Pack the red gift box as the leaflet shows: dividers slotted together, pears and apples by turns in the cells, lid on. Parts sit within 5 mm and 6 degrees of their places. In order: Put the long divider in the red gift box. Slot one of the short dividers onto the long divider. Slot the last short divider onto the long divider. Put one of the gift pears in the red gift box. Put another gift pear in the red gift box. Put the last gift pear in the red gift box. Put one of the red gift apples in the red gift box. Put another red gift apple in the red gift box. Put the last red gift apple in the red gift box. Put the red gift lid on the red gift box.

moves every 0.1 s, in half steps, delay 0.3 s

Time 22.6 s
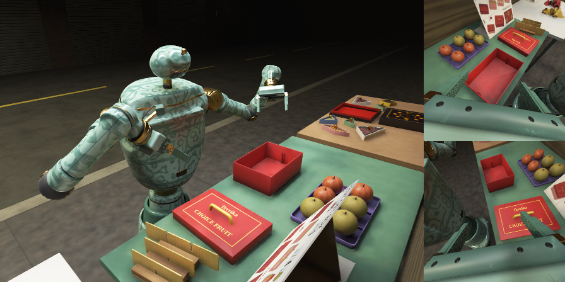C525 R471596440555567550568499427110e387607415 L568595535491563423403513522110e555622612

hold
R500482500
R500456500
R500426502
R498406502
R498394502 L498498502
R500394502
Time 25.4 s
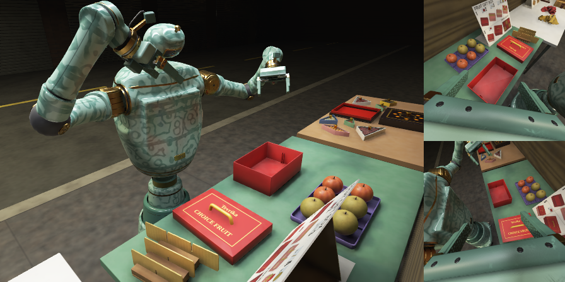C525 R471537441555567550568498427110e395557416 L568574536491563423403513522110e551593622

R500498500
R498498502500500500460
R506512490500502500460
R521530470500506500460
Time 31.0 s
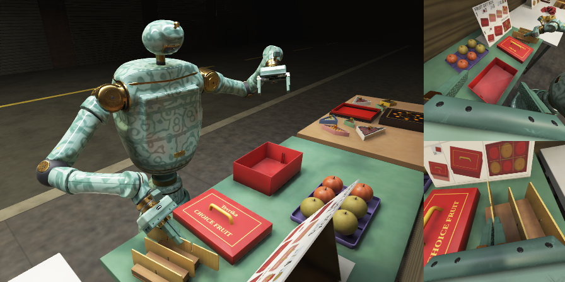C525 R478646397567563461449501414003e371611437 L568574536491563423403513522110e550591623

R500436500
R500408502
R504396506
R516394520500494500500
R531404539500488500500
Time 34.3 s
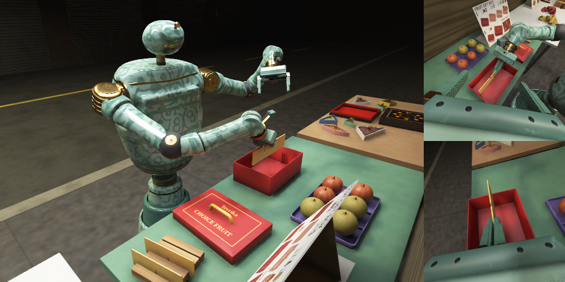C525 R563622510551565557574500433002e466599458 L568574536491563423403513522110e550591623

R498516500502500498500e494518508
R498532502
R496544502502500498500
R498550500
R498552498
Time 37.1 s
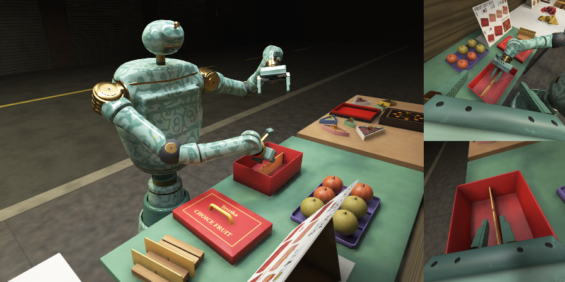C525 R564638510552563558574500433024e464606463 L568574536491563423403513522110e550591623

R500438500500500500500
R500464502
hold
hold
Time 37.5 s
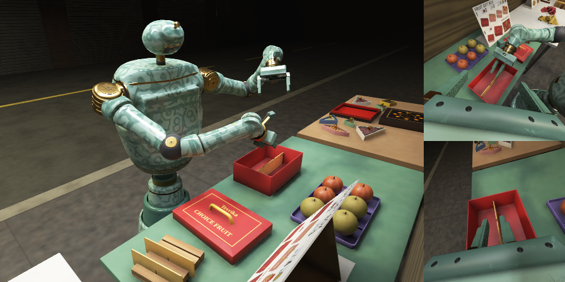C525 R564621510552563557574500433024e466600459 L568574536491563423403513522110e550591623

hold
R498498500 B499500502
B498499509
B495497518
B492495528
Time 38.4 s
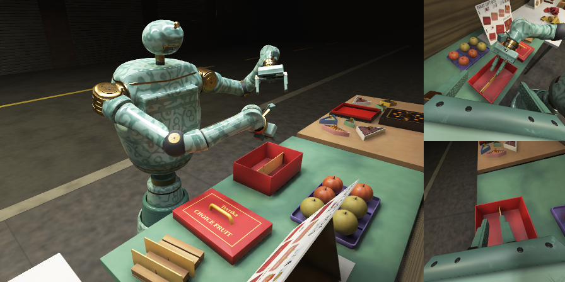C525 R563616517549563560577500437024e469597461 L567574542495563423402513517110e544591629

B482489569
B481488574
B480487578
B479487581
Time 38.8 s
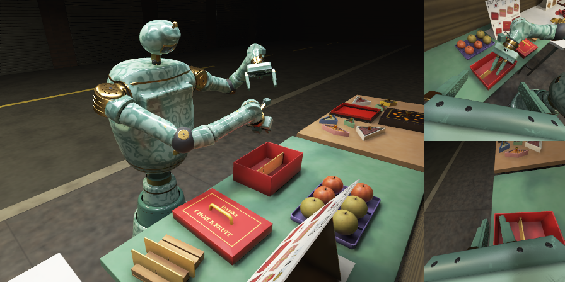C525 R559616539539563567586500450024e475597469 L559574565507563423401513502110e523591646

B478487583
B478487583
B478487582
B479487580
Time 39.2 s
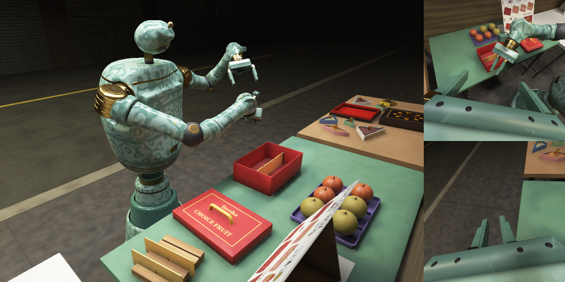C525 R548616569523563574596500471024e482597481 L541574594524563426403513479110e488591665

B480487578
B481488573
R500500498 B482489567
B484491560
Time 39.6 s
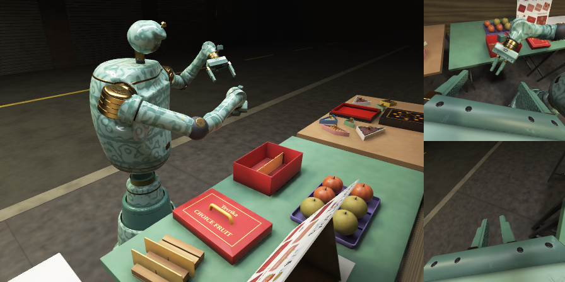C525 R528616597504563577600500494024e485597496 L516574620541563434411513457110e447591676

B486492553
B488493545
B490495536
B493496526
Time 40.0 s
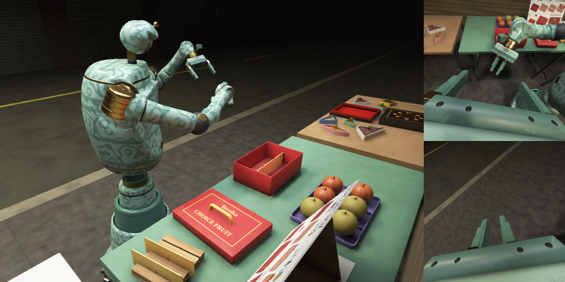C525 R508616616489563577599500514024e485597509 L491574636554563444421513440110e412591677

B496498515
B498499506
hold
hold
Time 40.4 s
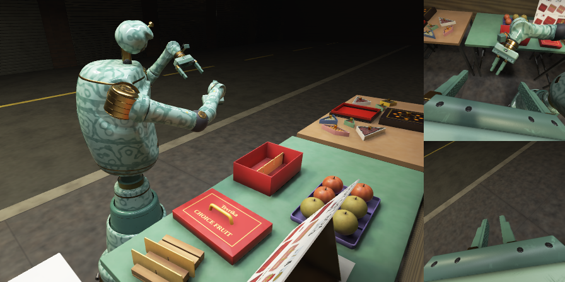C525 R495616625481563575597500525024e485597515 L476574643559563450428513431110e393591675

hold
hold
R503500470500500500510
R505500438
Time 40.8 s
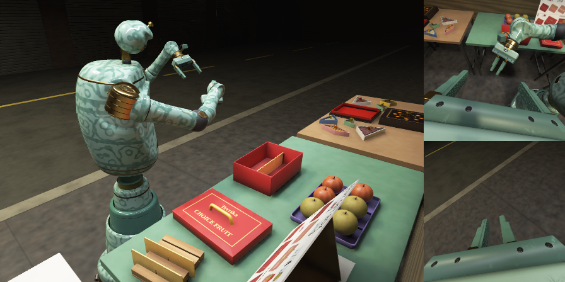C525 R493616625480563575596500526024e484597516 L474574643560563451429513431110e391591675

R508502410
R508504396
R509504388
R509504384e505524394
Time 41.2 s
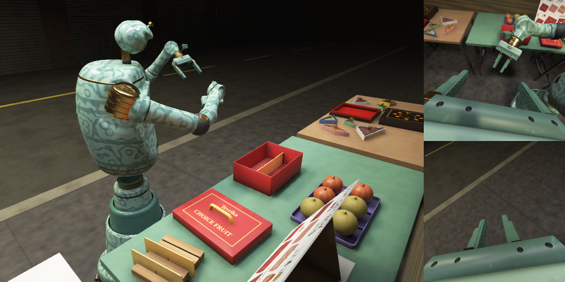C525 R494616617480563575597499526034e486599510 L475574643560563451429513431110e391591675

R509504384e496520396
R509504384e492514396
R509502384e488508396
R509504386
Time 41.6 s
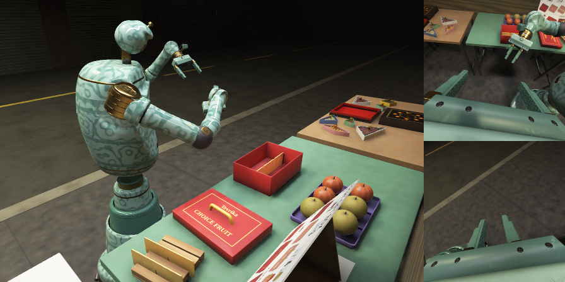C525 R497617594480563575597499526034e489604488 L475574643560563451429513431110e391591675

R509502386
R509502386
R509504384
R511504384
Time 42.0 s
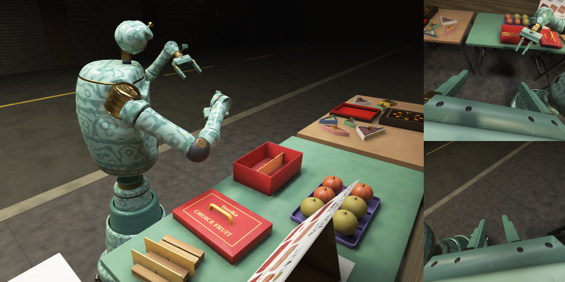C525 R499618570480563575597499526034e487607466 L475574643560563451429513431110e391591675

R509502384
R509502386
R509504386
R509504386
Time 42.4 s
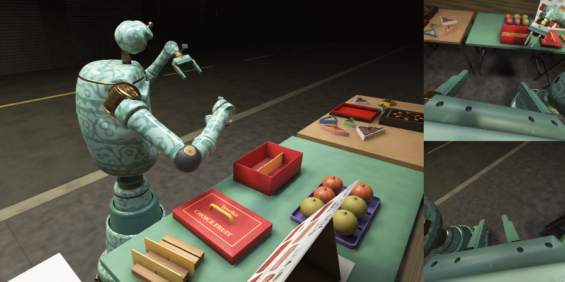C525 R501619546481563575597499526034e479604446 L475574643560563451429513431110e391591675

R511502386500510500500
R513502392500522500500
R514502402498530500500
R514502414498536500500e429456444
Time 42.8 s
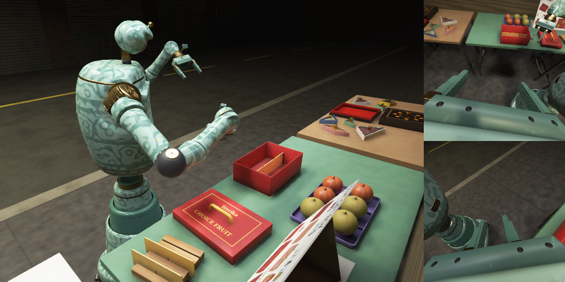C525 R503620522481563575597499525034e469598428 L475574643560563451429513431110e391591675

R512502420498538500500
R508502418498538500500
R506502418498538500500
R502502420498538502500
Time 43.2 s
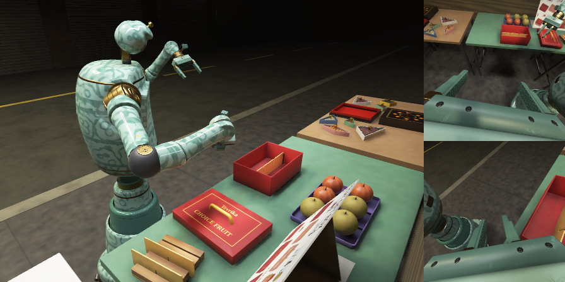C525 R506620502499564577600499501034e453590414 L475574643560563451429513431110e391591675

R500502422498538500500
R500500420498538500500
R498500416498540500500
R494500414500540500500
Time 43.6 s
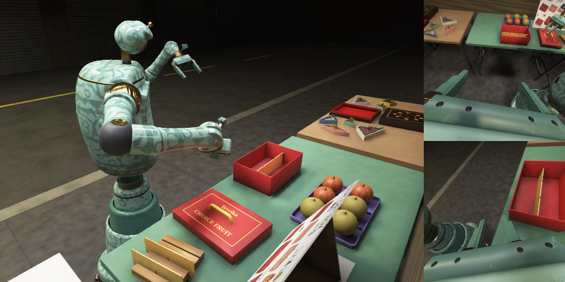C525 R508621485520565574596500474034e440568406 L475574643560563451429513431110e391591675

R490502414500540500500
R488502418498540500500
R484504420498538502500
R480504420498538502500
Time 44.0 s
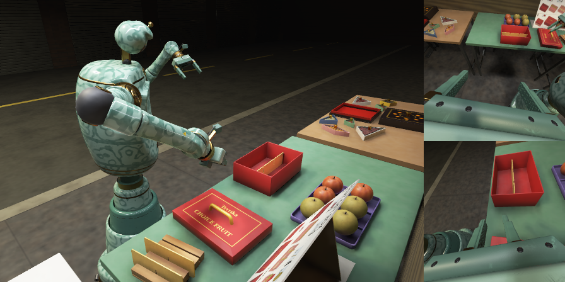C525 R507621467540565564585500447034e430547407 L475574643560563451429513431110e391591675

R478502417500540502500
R474502417500540502500
R472502421498538502500
R472502421498538502500
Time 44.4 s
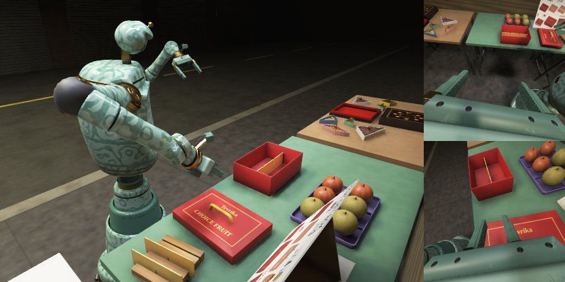C525 R503622450556567549566500425034e418541408 L475574643560563451429513431110e391591675

R474502419498538500500
R472504419500540500500
R470502419500540502500
R470502417500540502500
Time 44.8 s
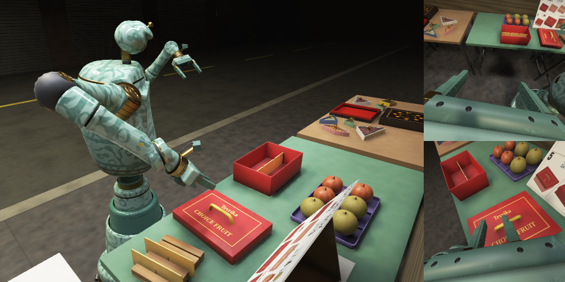C525 R498623433567568531542500409034e407538410 L475574643560563451429513431110e391591675

R470502417498538502500
R470504419498538502500
R470504419500540502500
R468506419500540502500
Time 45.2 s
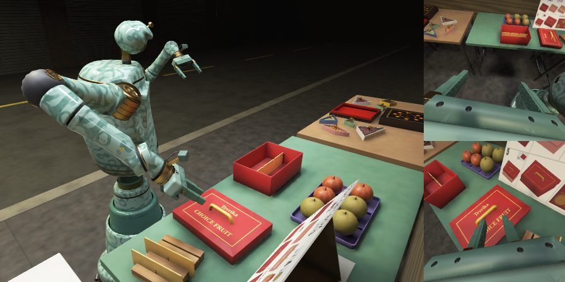C525 R492623415572568511515500401034e398537413 L475574643560563451429513431110e391591675

R468508419500540502500
R468510419500538502500
R468514419500538502500
R468518421500538502500
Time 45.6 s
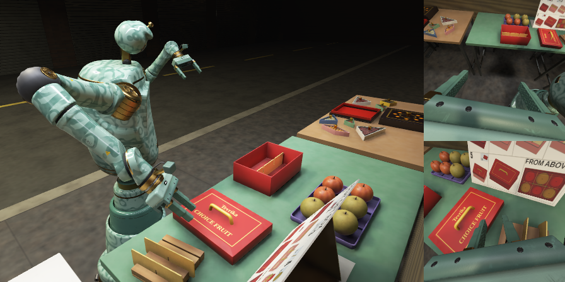C525 R485624398571569490486500401034e394536415 L475574643560563451429513431110e391591675

R466524423500536502500
R468530425500532502500
R473532439500522502500
R481528458500512500500
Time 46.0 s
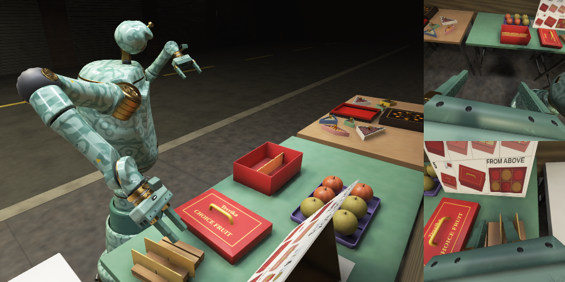C525 R478628381565570472460501409034e395537414 L474574643560563451429513431110e391591675

R491516478
R496506492
hold
hold
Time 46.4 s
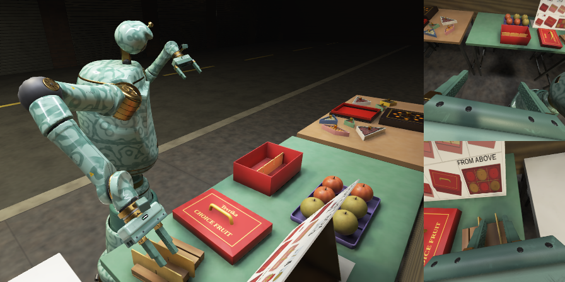C525 R473634369561571463447501415034e395542412 L475574643560563451429513431110e391591675

hold
hold
R494516506498498502500
R490534512
R490544510
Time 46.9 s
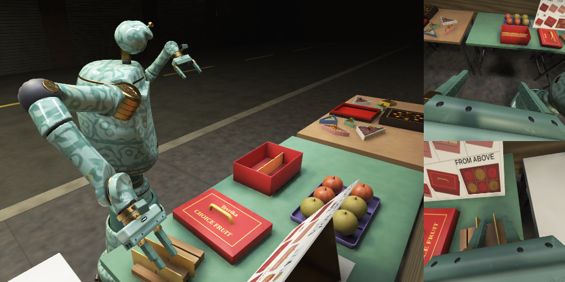C525 R473634369560571463447501415034e395543412 L475574643560563451429513431110e391591675

R494546506500500502485
R496542502
R498532500
R498518500
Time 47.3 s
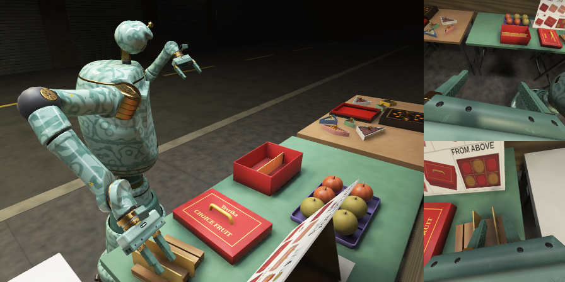C525 R472641371560571463448499415034e394547411 L474574643560563451429513431110e391591675

hold
hold
R500498502500500500481
hold
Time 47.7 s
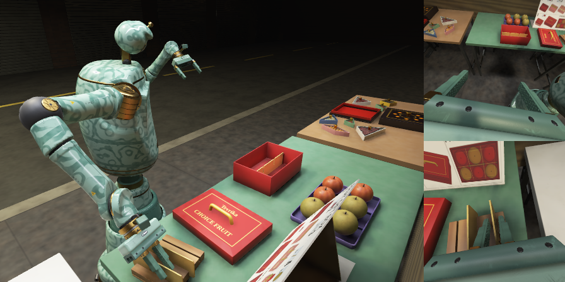C525 R471647371560571463448499414019e394553409 L474574643560563451429513431110e391591675

hold
hold
R500472498
R500440500
R500412500
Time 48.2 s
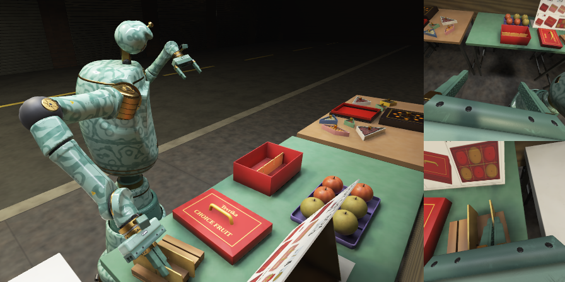C525 R471647371560571463448499414003e394553409 L474574643560563451429513431110e391591675

R504398504
R517400522
R535416543e517426530
R552448565500500498500e530450517
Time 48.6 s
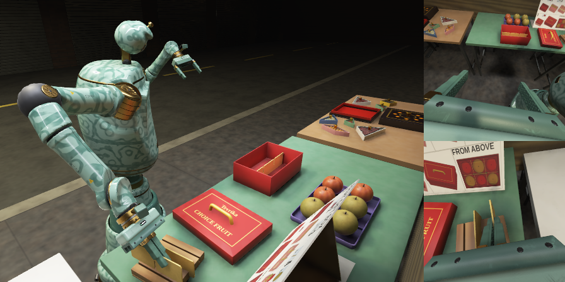C525 R471636371559571463448499415002e394543412 L475574643560563451429513431110e391591675

R562478581500502498500
R568498588
R568502588500502500500
R568502590500504500500
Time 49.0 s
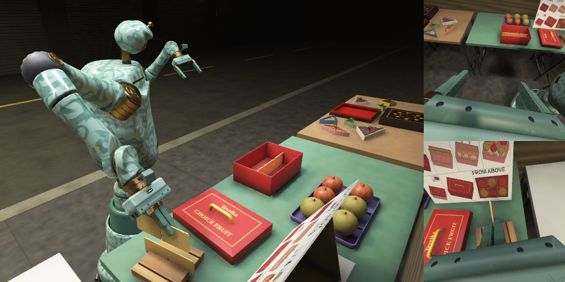C525 R477619379559571463448499415002e399527418 L474574643560563451429513431110e391591675

R568502590500504498500e562518481
R568502590500504498500e561532477
R568502588e565542476
R568502590500502500500e571554474
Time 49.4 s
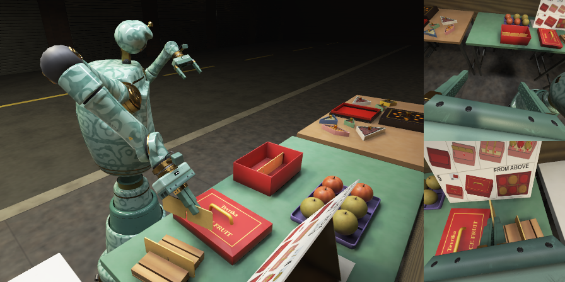C525 R492619398558571461445499416002e413524416 L475574643560563451429513431110e391591675

R566502590500502498500e569578470
R566500590500504498500
R566500588
R558500577500504498500
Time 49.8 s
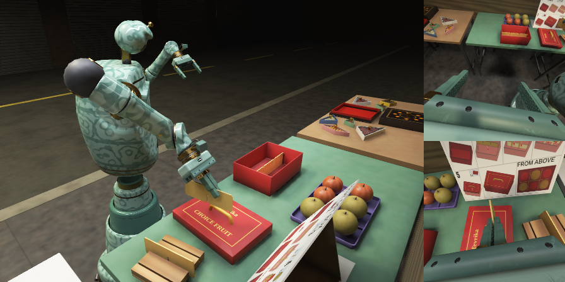C525 R506620417557571459443499418002e427533411 L475574643560563451429513431110e391591675

R552500567500504498500e552722515
R552498569500504498500e567696550
R560496583498504498500e592654578
R566496590498504498500e600614594
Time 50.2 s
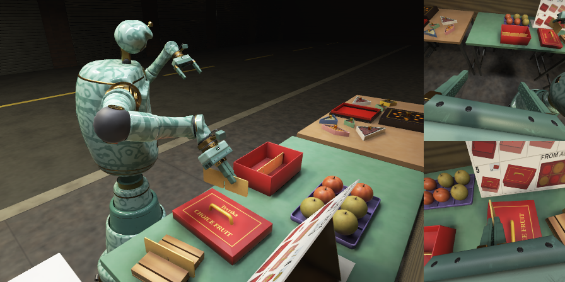C525 R519620435556571458441499419002e440565406 L475574643560563451429513431110e391591675

R568494592e598578602
R566494592498502498500
R564494592500504498500
R566496590500504498500
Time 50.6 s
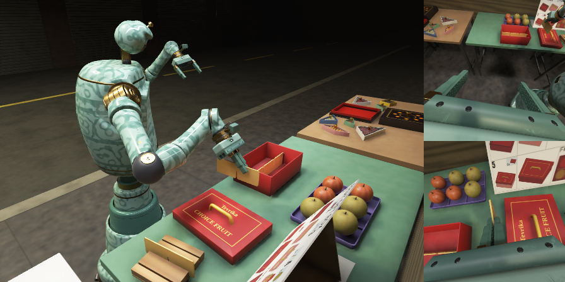C525 R531620451555571457439500421002e457599420 L475574643560563451429513431110e391591675

R568498588
R570502584500502498500
R570504584500504498500
R572506582
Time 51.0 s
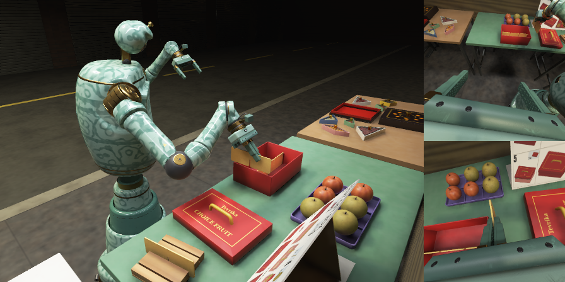C525 R545619471554572455437499423002e475608442 L475574643560563451429513431110e391591675

R572506580500502496500
R572508576500502496500
R566510570500502496500
R559508557
